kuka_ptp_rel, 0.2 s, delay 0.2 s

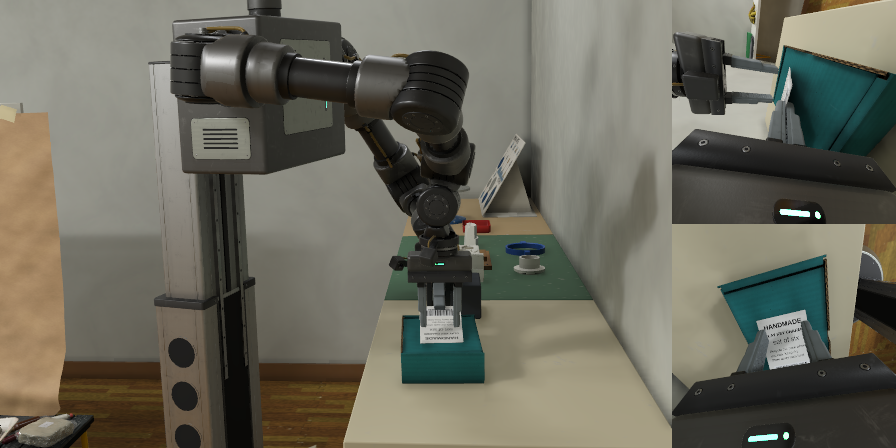R joints 85 2 -122 104 -60 -12 83, 398 -51 93, -1 0 -100, -95 -30 1, 47. L joints 16 40 -66 107 -12 0 -62, 371 36 90, 29 -91 -31, -9 29 -95, 0. Torso joints 862. Base. Camera 818 -1455 534, -40 90 -18, 92 39 -4

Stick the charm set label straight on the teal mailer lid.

R: PTP_REL {A1 -0.87, A2 -0.05, A3 -0.40, A4 -1.07, A5 0.47, A6 -0.37, A7 -0.90}
R: GRIP(39.7)
L: PTP_REL {A1 0.08, A2 0.02, A3 -0.03, A4 0.09, A5 -0.04, A6 -0.33, A7 -0.17}
L: GRIP(0.2)
